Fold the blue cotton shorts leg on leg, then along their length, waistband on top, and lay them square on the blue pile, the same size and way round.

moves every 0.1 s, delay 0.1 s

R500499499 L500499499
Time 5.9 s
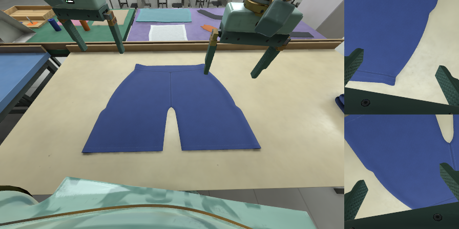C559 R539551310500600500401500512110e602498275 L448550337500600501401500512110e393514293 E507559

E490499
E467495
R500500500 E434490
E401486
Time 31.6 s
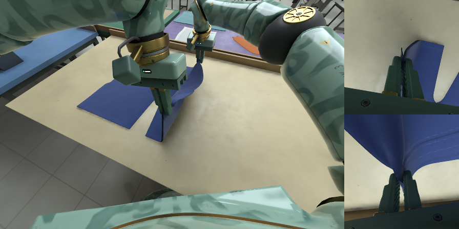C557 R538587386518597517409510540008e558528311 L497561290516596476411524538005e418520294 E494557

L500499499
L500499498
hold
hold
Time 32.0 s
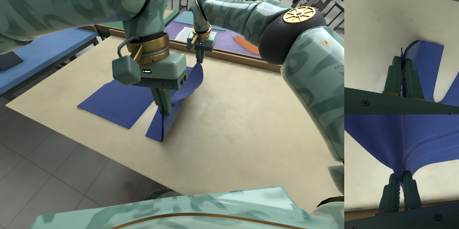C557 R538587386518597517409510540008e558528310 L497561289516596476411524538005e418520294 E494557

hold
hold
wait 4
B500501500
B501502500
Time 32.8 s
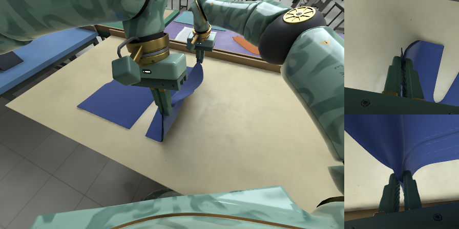C557 R538587386518597517409510540008e558528310 L497561289516596476411524538005e418520294 E494557

B502503500
B502503500
B502504500
B503505500
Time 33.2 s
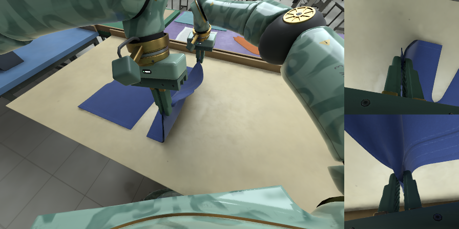C557 R538587386518597517409510540008e559528310 L497561289516596476411524538005e418520293 E494557

B504506500
B504507500
B504508500
B505508500
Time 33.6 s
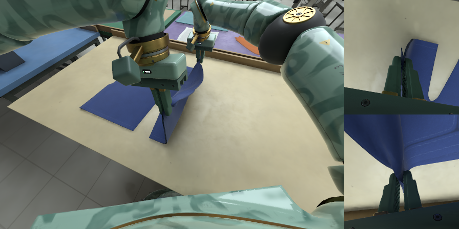C557 R538587386518597517409510540008e559528310 L497561289516596476411524538005e418520293 E494557

B505509500
B505510500
B506510500
B507511500
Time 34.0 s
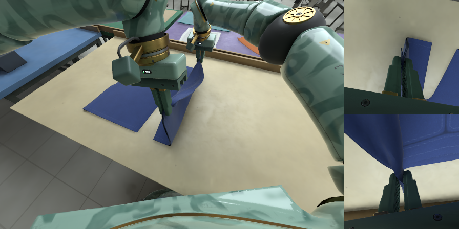C557 R538587386518597517409510540008e559528310 L497561289516596476411524538005e418520293 E494557

B507512500
B507512500
B507512500
B507513500
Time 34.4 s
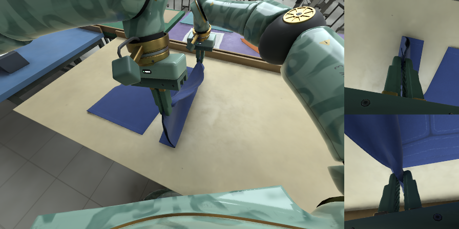C557 R538587386518597517409510540008e559528310 L497561289516596476411524538005e419520293 E494557

B507514500
B508514500
B508514500
B508514500
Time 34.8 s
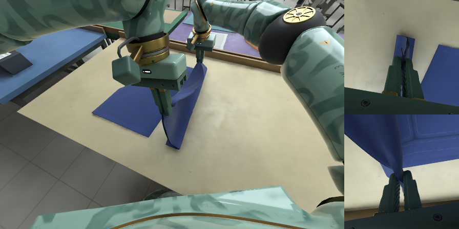C557 R538587386518597517409510540008e559528310 L497561289516596476411524538005e419520293 E494557

B508514500
B508514500
B509515500
B509515500
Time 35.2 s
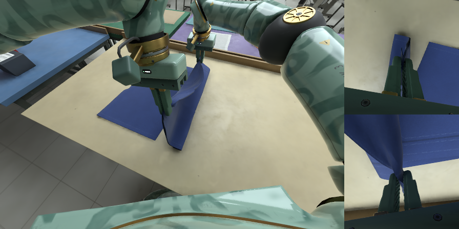C557 R538587386518597517409510540008e559528310 L497561289516596476411524538005e419520293 E494557

B508514500
B508514500
B508514500
B508515500
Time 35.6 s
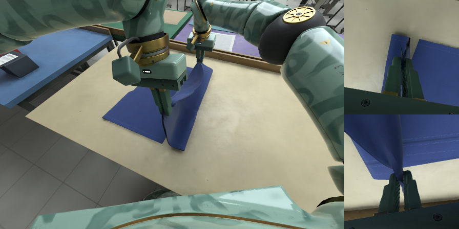C557 R538587386518597517409510540008e559528310 L497561289516596476411524538005e418520293 E494557

B508514501
B508514500
B508513500
B507513500
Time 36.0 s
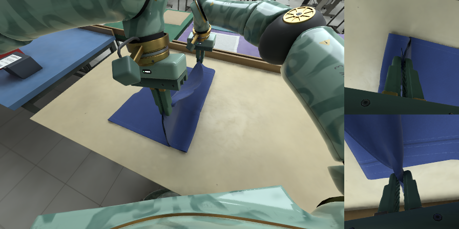C557 R538587386518597517409510540008e559528310 L497561289516596476411524538005e419520293 E494557

B507512500
B507512500
B507512500
B506511500
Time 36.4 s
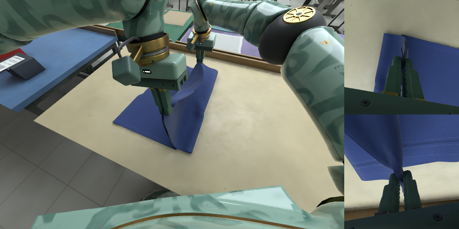C557 R538587386518597517409510540008e559528310 L497561289516596476411524538005e418520293 E494557

B505510500
B505509500
B505509500
B505508500
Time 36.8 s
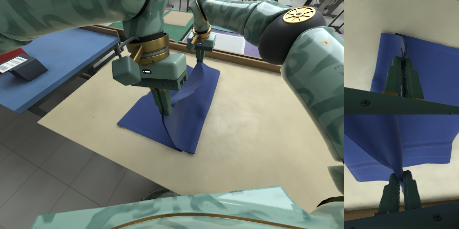C557 R538587386518597517409510540008e559528310 L497561289516596476411524538005e418520293 E494557

B505507500
B504507500
B503506500
B503505500
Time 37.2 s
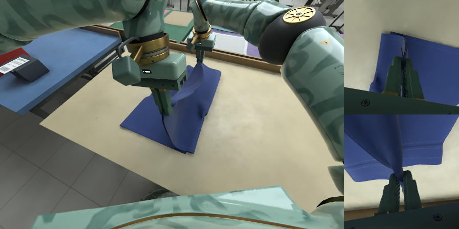C557 R538587386518597517409510540008e559528310 L497561289516596476411524538005e418520293 E494557

B502504500
B502503500
L500499499 B502503500
hold
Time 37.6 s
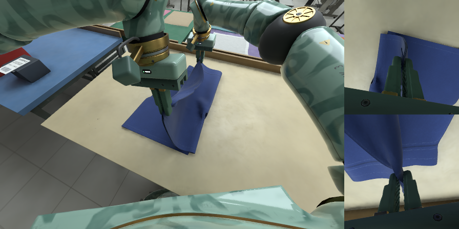C557 R538587386518597517409510540008e558528310 L497561289516596476411524538005e418520294 E494557

hold
hold
hold
hold
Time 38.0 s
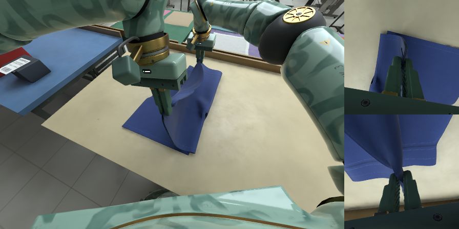C557 R538587386518597517409510540008e558528311 L497561289516596476411524538005e418520294 E494557

hold
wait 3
R500500499500500499500 L495501501500500499500
R500500499501500498500 L491502502500500498500
R499500500501499498500 L488504503499500497500
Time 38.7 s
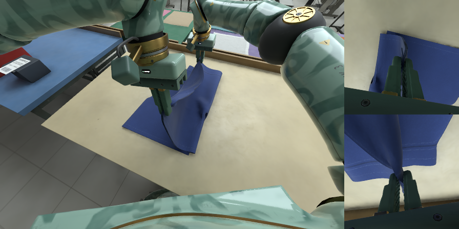C557 R538587386519597517409510540008e558528311 L496561290516596476411525538005e417520293 E494557

R499500500501499498500 L486504504499500497500
R499501500501500497500 L485505505499500497500
R499501500501500497500 L485506505499500496500
R499501500501500497500 L484508505500500496500
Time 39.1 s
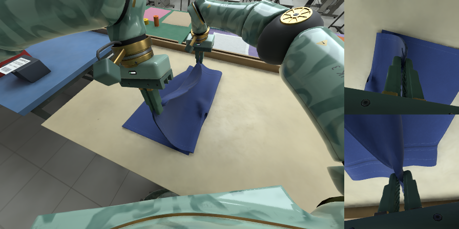C557 R538588386522596519409513539008e557528310 L490563292521594474412530538005e409525291 E494557

R499501500501499496500 L483509505500500496500
R499502500501499496500 L483510505499499496500
R499503500502499496500 L483511506499499496500
R499503500502499496500 L483512506499500496500
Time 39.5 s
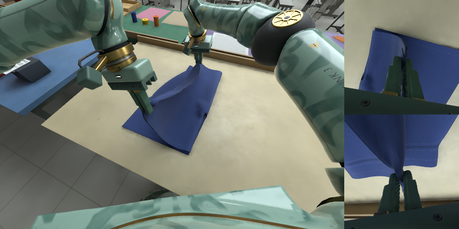C557 R537589386527594520410518539008e554529310 L483567294527593474414536537005e401531287 E494557

R498503500501500496500 L484513505499500495500
R498504500501500496500 L484515505499499495500
R498504500501499496500 L484517505499499495500
R499504501501499496500 L485518505499500496500
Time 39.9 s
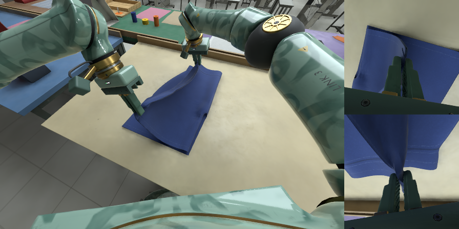C557 R537591386533592522411522539008e551530310 L476574297534590472417543536005e393539282 E494557

R499505501502499496500 L486519505500500496500
R498505500502499496500 L488519505500499496500e490521487
R498505500501500496500 L490519504499499496500
R499505501501500496500 L491519503499500497500
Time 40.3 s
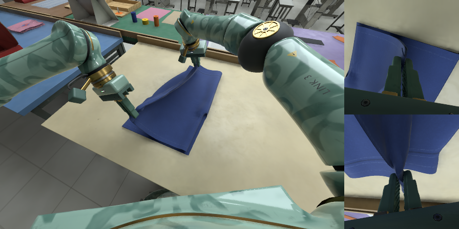C557 R536593387538589525411527538008e548533310 L469582300540587472420548535005e388548276 E494557

R499506500501499496500 L492518502499500497500
R499505500501499496500 L493517502499500497500
R499505500500499496500 L494516502499500498500
R499505500500499497500 L496515501499500498500
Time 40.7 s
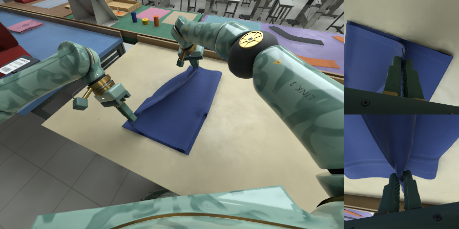C557 R535596387543586526413532537008e543536309 L466591301545584470422553534005e385554272 E494557

R499505500501500497500 L497514501
R500503500501500497500 L497512501500500499500
R500503499 L497510500499500499500
R500502499500500499500 L499506500
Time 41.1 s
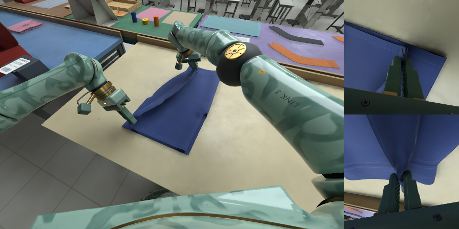C557 R535598387547584527414536537008e538541307 L464597302547583469424555533005e385558270 E494557

R500500500500500499500
hold
hold
hold
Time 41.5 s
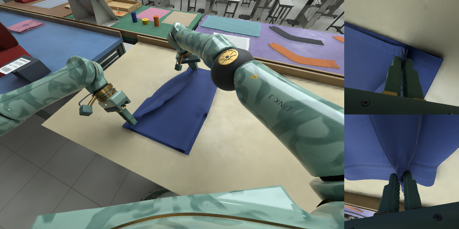C557 R535598387548584527415537537008e536543306 L464599302547582468424556533005e385559270 E494557

hold
R501499500500500500506 L500499499500500499509
R501498500500500500516e505496502 L500498500500500499519
R500498499e507494503 L500498500
R500497499500500500513e504496501 L500497500500500500512
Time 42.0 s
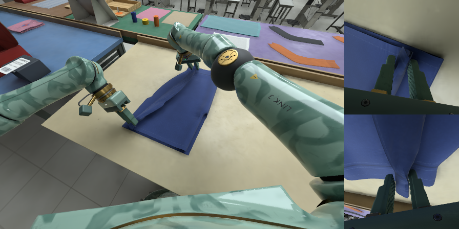C557 R535598388548584527415537537024e536542307 L464599302548582468424557533024e385559270 E494557

R498494499e500497500 L497493500
R496490499500499500506e499495500 L494489502501499500508
R494485498500499501500e506485502 L490484504
R493479495501500502505 L487480505501500501505
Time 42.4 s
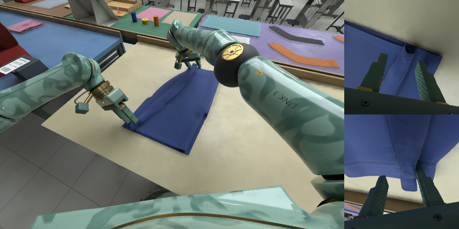C557 R534596387548584527414537536043e537540307 L462596302548582469424557532044e384557269 E494557

R492475492501501503500 L487478506501500502500
R493474490501501505505 L487477507501500503505
R495474487502500506500 L487477507502501505500
R496473485502500507500 L488478507502501506500
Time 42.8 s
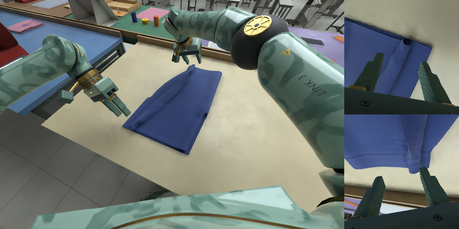C557 R530586385544585528413532537053e545528309 L456587306546584471423554533054e382550270 E494557

R498475484501500508500 L490480507502500507500
R499477483500501509500 L491483507503500507500
R500480484500501509500 L493486506503500507500
R501484486501500507503 L495488504503500506503
